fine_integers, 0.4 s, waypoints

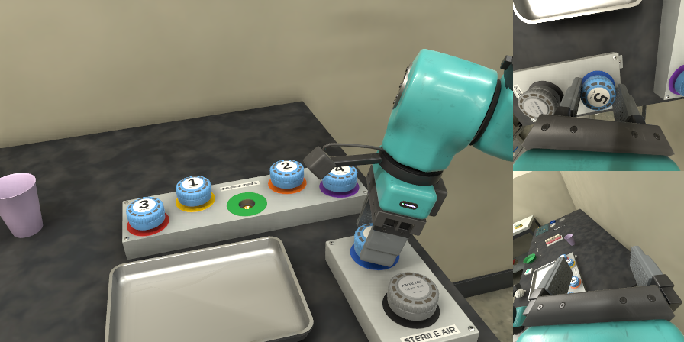R 522 -342 307, 99 -5 -15, -6 -99 -8, 94. L 547 -1 59, 26 -1 -97, -2 -100 0, 51. Camera 624 459 442, 12 -84 -53, -99 -10 -6
52163,-34155,30658,-23627,1563,-20360,9400,54676,-146,5875,31105,-270,4123,5060

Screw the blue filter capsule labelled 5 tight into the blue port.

52171,-34156,30662,-23632,1568,-20362,9400,54758,-142,5873,30511,-3891,4156,4074
